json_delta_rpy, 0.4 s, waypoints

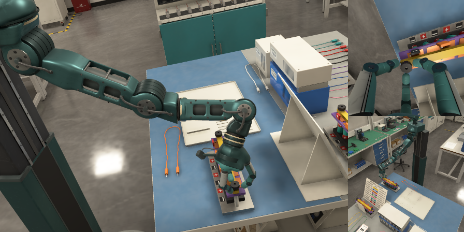R 589 -36 120, 0 0 -100, 54 84 0, 35, tips 0 -26 152, 23 13 152, -22 13 152. Base. Camera 645 -725 880, -23 79 -57, 97 16 -18

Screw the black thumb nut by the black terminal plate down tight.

{"arm": {"position": {"x": 0.0, "y": 0.5, "z": -0.7}, "rotation": {"roll": 0.2, "pitch": 0.0, "yaw": 37.3}, "thumb": {"thumb_x": 0.0, "thumb_y": -0.1, "thumb_z": 0.0}, "index": {"index_x": -0.1, "index_y": 0.3, "index_z": 0.3}, "middle": {"middle_x": -0.6, "middle_y": 0.6, "middle_z": 0.0}}, "base": {"forward": 0.1, "left": 0.0, "turn_left": 0.0}}
